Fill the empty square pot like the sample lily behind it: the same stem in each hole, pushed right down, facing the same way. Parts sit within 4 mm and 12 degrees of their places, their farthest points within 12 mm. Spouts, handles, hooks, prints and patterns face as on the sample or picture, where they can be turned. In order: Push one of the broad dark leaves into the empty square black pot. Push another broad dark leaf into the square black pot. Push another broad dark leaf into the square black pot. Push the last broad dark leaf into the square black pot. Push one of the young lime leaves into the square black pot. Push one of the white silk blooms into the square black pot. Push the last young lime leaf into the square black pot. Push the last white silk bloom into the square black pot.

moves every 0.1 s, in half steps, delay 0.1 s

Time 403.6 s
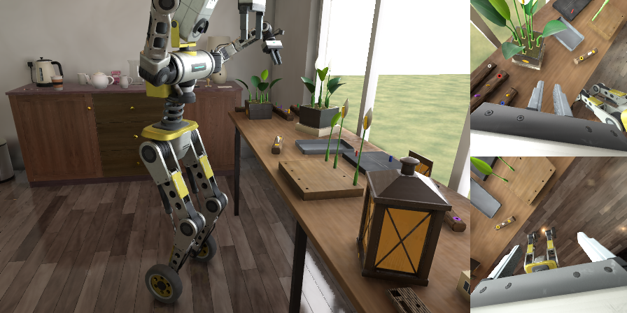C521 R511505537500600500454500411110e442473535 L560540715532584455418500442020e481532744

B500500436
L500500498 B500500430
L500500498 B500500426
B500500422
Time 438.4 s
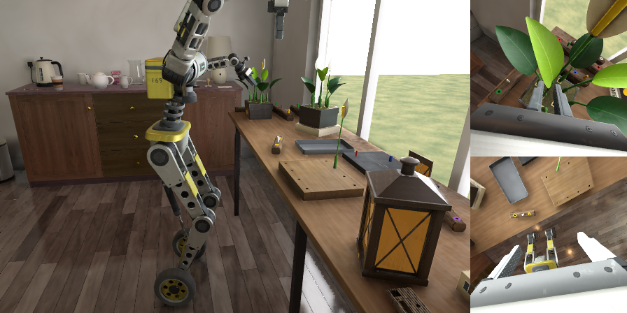C521 R539505572500600500491500400110e476474544 L531576777562571534553494416020e426552749

L478448447498498502500e495504497
L498434430499496504500e524490513
L528430415501496504500e559472528
L553436407500496502500e588456536
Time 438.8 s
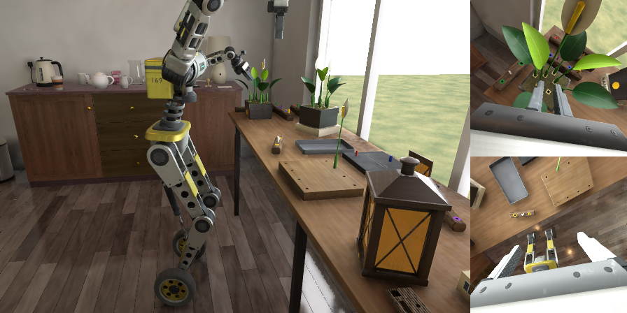C521 R538505572500600500491500400110e476473544 L526566766560572534555494417020e425552748

L571448403500494502500e608446537
L578464400500494502500
L580486399502494500500
L576512398502494498500
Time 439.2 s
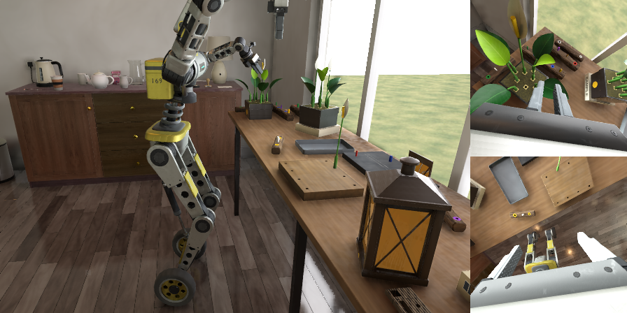C521 R539505572500600500491500400110e477474544 L539555746557573537558496419020e448541755

L566542397502494498500
L552566401502496498500e600466479
L537584410502496498500e591476475
L527588419500496498500
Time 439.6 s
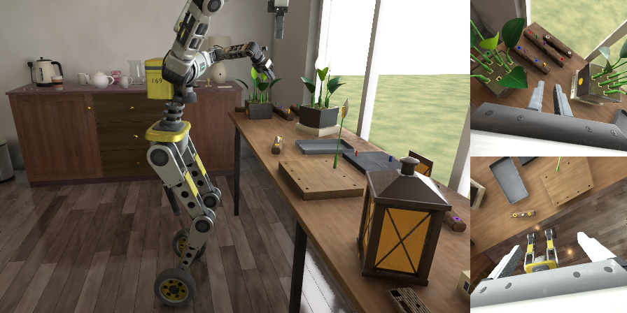C521 R539505572500600500491500400110e476474544 L553562724556572541562497422020e472531753

L517580435500496498500
L509560452
L504536471
L502520486
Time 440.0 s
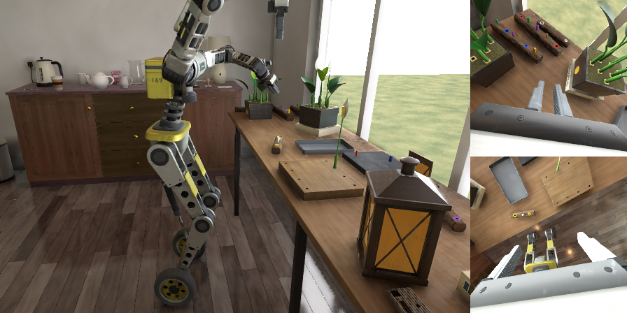C521 R539505572500600500491500400110e476473544 L557579710556571543564496423020e488531746

L501508494
hold
L500500500
hold
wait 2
